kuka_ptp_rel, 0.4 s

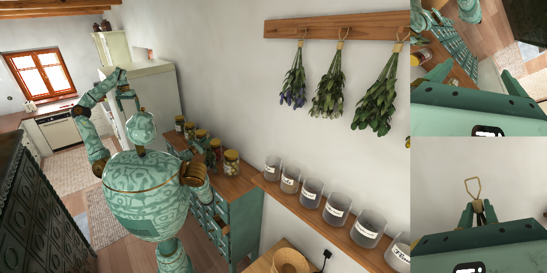R joints 18 5 -37 118 -59 -94 -98, 453 -220 1584, 67 -67 34, -70 -71 -1, 25. L joints 157 31 -122 74 -103 152 155, 353 242 1828, 0 0 -100, 0 100 0, 110. Torso joints 764. Camera -655 -487 2260, 84 22 -50, 21 -97 -8

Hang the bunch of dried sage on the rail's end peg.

R: PTP_REL {A1 3.47, A2 -1.56, A3 -0.05, A4 4.71, A5 2.99, A6 -0.31, A7 -8.30}
R: GRIP(1.4)
L: PTP_REL {A1 0.08, A2 0.13, A3 -0.01, A4 0.14, A5 -0.01, A6 0.01, A7 0.02}
